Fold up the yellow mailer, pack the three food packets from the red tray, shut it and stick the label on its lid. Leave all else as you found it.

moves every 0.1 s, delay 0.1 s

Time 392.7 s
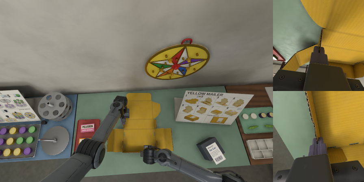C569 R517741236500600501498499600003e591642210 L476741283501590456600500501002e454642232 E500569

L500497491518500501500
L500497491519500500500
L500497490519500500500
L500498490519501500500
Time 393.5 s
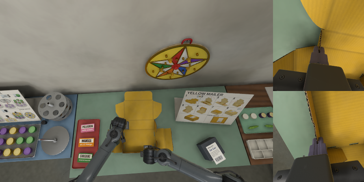C569 R517741235500600500497500600003e591642209 L476738275500599511600500502002e435647196 E500569

L501503488518501501500
L500504488518501501500
L500505487517501500500
L500507487517501500500
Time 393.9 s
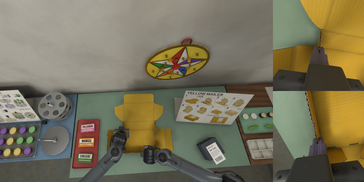C569 R517741235500600500497500600003e591642209 L476738272499592540600500502002e428645188 E500569

L500508487517501500532
L500507492507500500500
L500505501491500500500
L500503507482501500500
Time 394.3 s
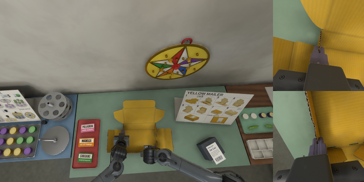C569 R517741235500600500498500600003e592642210 L477739268499582557600499502002e427644185 E500569

L499500510481501500500
L500498510481500500500
L500498510481500500500
L499498507486500500500
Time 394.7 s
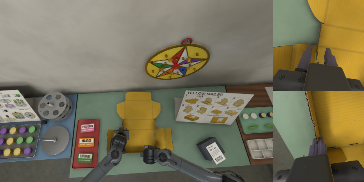C569 R517741235500600500498500600003e592642210 L477739272499594533600500502034e430645190 E500569

hold
hold
hold
L500498501499500500509
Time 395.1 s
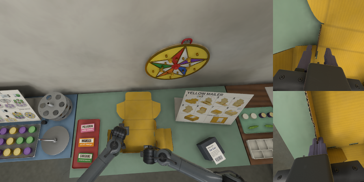C569 R517741235500600500498500600003e591642210 L476739273500598521600500502034e433646194 E500569

L500486501496500500500
L500474501494502500521
L500473502493512501500
L500478503493522502529
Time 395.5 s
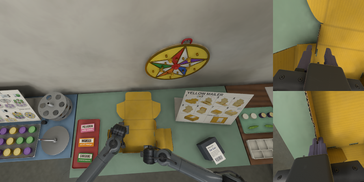C569 R517741235500600500498500600003e591642210 L476731274500599515600500498041e431646194 E500569

L500487505495529502500
L499496505497534502509
L499500504498535502500
L499500504498535502507
